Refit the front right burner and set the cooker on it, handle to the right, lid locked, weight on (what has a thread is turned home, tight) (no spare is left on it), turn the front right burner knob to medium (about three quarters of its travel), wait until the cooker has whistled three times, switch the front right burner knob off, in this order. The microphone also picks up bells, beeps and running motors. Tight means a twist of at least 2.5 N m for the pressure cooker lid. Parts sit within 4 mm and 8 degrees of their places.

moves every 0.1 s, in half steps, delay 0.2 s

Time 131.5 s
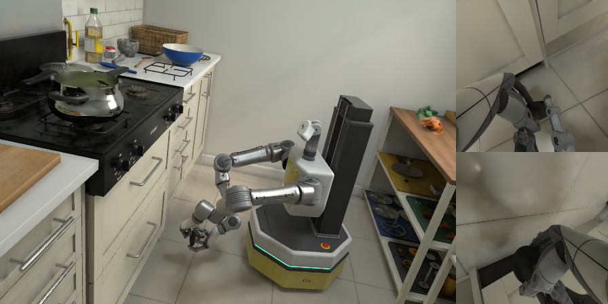C524 R500810661408523531488560420079t511501634i525597636m507597635r489545565e526728730 L497808661528595513596474487000t517464623i521446623m507452568r489453560e542698589

R499498504498494495500e497506525 Lt502495498
R497498503497494497500 Lt502495498
R499498504496496499500 Lt502495499
R499498502498498499500t500501501 Lt502495499
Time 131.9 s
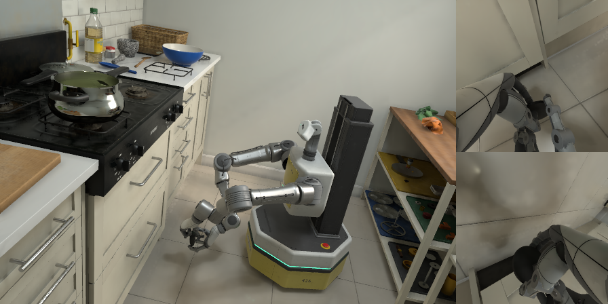C524 R500810661408526528492559419080t511501634i525598636m507598635r489545565e526729733 L497808661528595513596474487000t517463622i521445623m507452568r489453560e542698589

Lt502496499
Lt502496499
Rt500498500i500499500m500498500r500499507 Lt502496499
Rt499500500m500499500 Lt502496499
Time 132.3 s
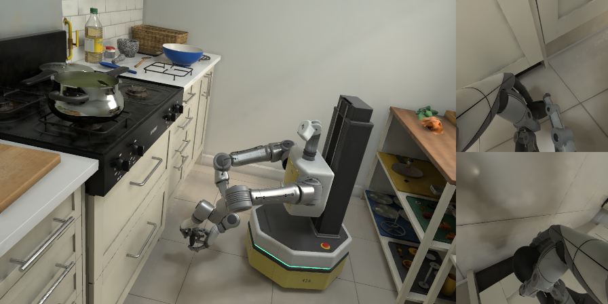C524 R500810661407527527493558419080t510501634i525598636m507598635r489545565e526729734 L497808661528595513596474487000t517463623i521445623m507452568r489453560e542698589

Rt500505500i500497500m500497500r500499504 Lt502496499
Rt500510500i500496500m500495499r500500497 Lt502497499
Rt500511500i500496500r500500497 Lt502497499
Rt500511500i500494500m500494499r500500497 Lt502496499
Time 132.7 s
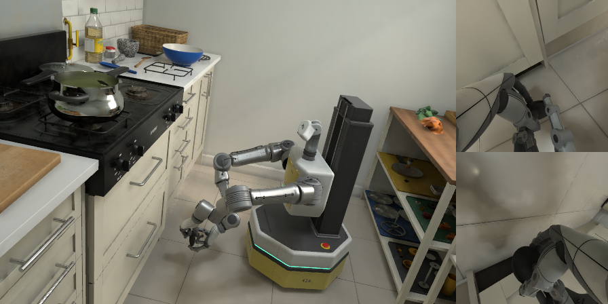C524 R500810661407526527493558419077t511502634i526596635m507595635r489544568e526729733 L497808661528595513596473487000t517463623i521445623m507452568r489453560e542698590

Rt500512500m500494500r500501497 Lt502496499
Rt500512500 Lt502496498
Rt500512500i499494500r500501497 Lt502496498
Rt500512500i499493500m500494499r500501497 Lt502496498
